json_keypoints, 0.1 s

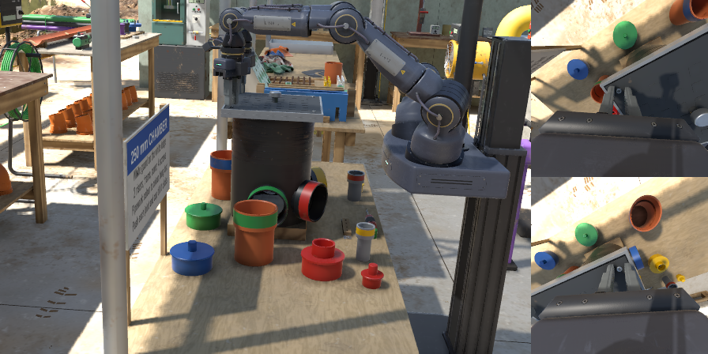R 644 -121 1071, 0 0 -100, -35 -93 0, 18. L 646 113 1079, 0 0 -100, -57 -82 0, 18. Base. Camera 467 1897 1420, 4 -95 -30, -100 -5 4
{"right": {"points": [643.9, -121.1, 1190.9, 650.8, -103.3, 1070.9, 637.2, -139.1, 1070.9]}, "left": {"points": [646.6, 112.8, 1199.0, 635.6, 97.1, 1079.1, 657.1, 128.4, 1079.0]}, "base": [0.0, 0.0, 0.000]}

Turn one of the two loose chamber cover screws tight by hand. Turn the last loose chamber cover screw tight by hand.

{"right": {"points": [644.3, -121.2, 1189.2, 651.4, -103.4, 1069.2, 637.5, -139.2, 1069.2]}, "left": {"points": [645.8, 113.2, 1197.6, 634.8, 97.6, 1077.7, 656.4, 128.7, 1077.6]}, "base": [0.0, 0.1, 0.000]}
